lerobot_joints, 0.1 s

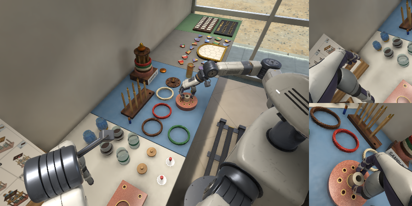R joints 80 63 -80 115 80 -57 16, 519 -196 65, -3 3 -100, 78 63 -1, 34, tips 15 20 125, 24 69 126, 6 68 125, -10 43 56, -22 42 51. L joints 7 94 37 105 96 -96 18, 411 471 329, 0 0 -100, -100 0 0, 96, tips 15 12 123, 21 -106 124, 4 -106 125, -13 -107 122, -28 -104 102. Torso joints 570. Base. Camera 122 426 792, 51 -44 -74, -68 -73 -3
{"right_j1.pos": 79.9, "right_j2.pos": 62.9, "right_j3.pos": -79.7, "right_j4.pos": 115.2, "right_j5.pos": 79.7, "right_j6.pos": -56.9, "right_j7.pos": 15.8, "right_grip.pos": 35, "right_thumb_x.pos": 15.1, "right_thumb_y.pos": 19.9, "right_thumb_z.pos": 124.5, "right_index_x.pos": 23.9, "right_index_y.pos": 69.2, "right_index_z.pos": 126.0, "right_middle_x.pos": 5.5, "right_middle_y.pos": 68.0, "right_middle_z.pos": 125.3, "right_ring_x.pos": -10.4, "right_ring_y.pos": 42.9, "right_ring_z.pos": 55.9, "right_little_x.pos": -22.0, "right_little_y.pos": 41.7, "right_little_z.pos": 51.1, "left_j1.pos": 7.3, "left_j2.pos": 94.4, "left_j3.pos": 37.0, "left_j4.pos": 104.9, "left_j5.pos": 95.6, "left_j6.pos": -96.0, "left_j7.pos": 17.6, "left_grip.pos": 100, "left_thumb_x.pos": 15.0, "left_thumb_y.pos": 12.0, "left_thumb_z.pos": 123.1, "left_index_x.pos": 21.1, "left_index_y.pos": -105.6, "left_index_z.pos": 124.2, "left_middle_x.pos": 4.0, "left_middle_y.pos": -106.2, "left_middle_z.pos": 125.3, "left_ring_x.pos": -12.6, "left_ring_y.pos": -106.9, "left_ring_z.pos": 121.5, "left_little_x.pos": -28.2, "left_little_y.pos": -104.4, "left_little_z.pos": 102.2, "t1.pos": 570.0, "forward.pos": 0.0, "left.pos": 0.0, "turn_left.pos": 0.0}

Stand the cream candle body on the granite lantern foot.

{"right_j1.pos": 81.6, "right_j2.pos": 62.8, "right_j3.pos": -78.5, "right_j4.pos": 115.2, "right_j5.pos": 81.6, "right_j6.pos": -59.1, "right_j7.pos": 15.6, "right_grip.pos": 52, "right_thumb_x.pos": 15.1, "right_thumb_y.pos": 13.7, "right_thumb_z.pos": 124.2, "right_index_x.pos": 23.5, "right_index_y.pos": 77.6, "right_index_z.pos": 125.6, "right_middle_x.pos": 5.5, "right_middle_y.pos": 77.8, "right_middle_z.pos": 125.2, "right_ring_x.pos": -10.4, "right_ring_y.pos": 41.4, "right_ring_z.pos": 59.5, "right_little_x.pos": -21.0, "right_little_y.pos": 39.2, "right_little_z.pos": 54.7, "left_j1.pos": 7.3, "left_j2.pos": 94.4, "left_j3.pos": 37.0, "left_j4.pos": 104.9, "left_j5.pos": 95.6, "left_j6.pos": -96.0, "left_j7.pos": 17.6, "left_grip.pos": 100, "left_thumb_x.pos": 15.0, "left_thumb_y.pos": 12.0, "left_thumb_z.pos": 123.1, "left_index_x.pos": 21.1, "left_index_y.pos": -105.6, "left_index_z.pos": 124.2, "left_middle_x.pos": 4.0, "left_middle_y.pos": -106.2, "left_middle_z.pos": 125.3, "left_ring_x.pos": -12.6, "left_ring_y.pos": -106.9, "left_ring_z.pos": 121.5, "left_little_x.pos": -28.2, "left_little_y.pos": -104.4, "left_little_z.pos": 102.2, "t1.pos": 570.0, "forward.pos": 0.0, "left.pos": 0.1, "turn_left.pos": 0.0}
